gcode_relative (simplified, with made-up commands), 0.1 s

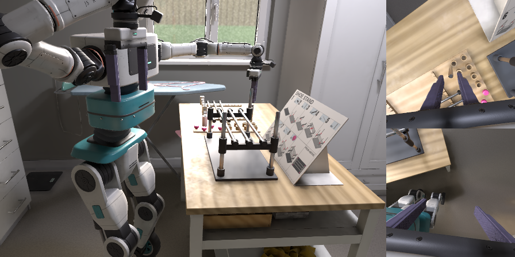R 260 -279 366, 0 0 -100, 0 -100 0, 128. L 489 552 156, 0 0 -100, 1 -100 0, 36. Base. Camera 679 -930 553, -31 88 -36, 94 34 2

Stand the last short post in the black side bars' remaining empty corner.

T2 G91 G1 X0.0 Y0.3 Z-12.6
